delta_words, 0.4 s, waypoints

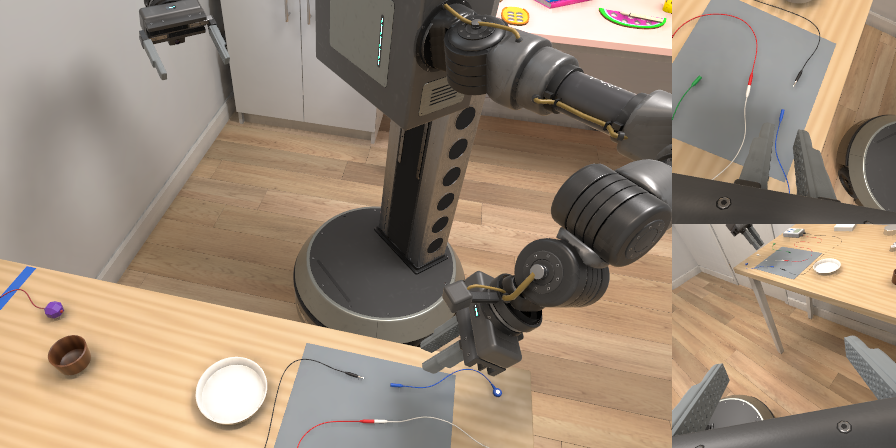R -254 450 855, 46 49 -74, -85 -1 -53, 110. L 138 588 339, -52 85 2, 4 0 100, 20. Camera 682, 1 71 70, 100 -2 0

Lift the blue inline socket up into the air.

R right 0 L left 46 down 79 away 2 cw 2
